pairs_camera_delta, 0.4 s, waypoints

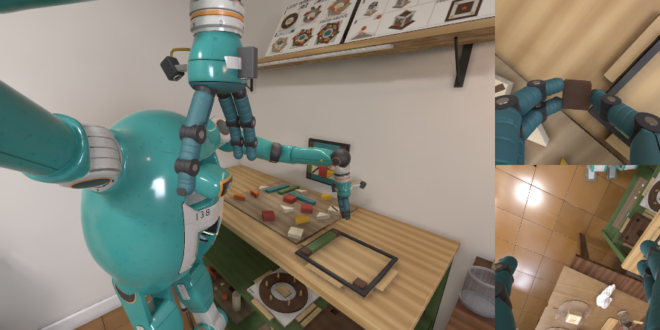R -33 -4 304, 0 96 28, 39 -26 88, 126, tips 0 -75 146, 12 74 147, -12 74 147. L 395 194 943, 21 93 30, -22 34 -91, 25, tips 0 21 145, 12 -22 147, -12 -22 146. Base. Camera 534, 0 -96 -28

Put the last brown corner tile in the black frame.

R: position x=+0 y=+0 z=+0 rotation rx=+0.1 ry=+0.0 rz=+0.0 | L: position x=+46 y=+51 z=-131 rotation rx=+3.4 ry=+27.0 rz=+4.2 grip=-15 thumb thumb_x=+0 thumb_y=-6 thumb_z=-2 index index_x=+0 index_y=+5 index_z=-1 middle middle_x=+0 middle_y=+5 middle_z=-1 | base forward=+0 left=+0 turn_left=+0.0
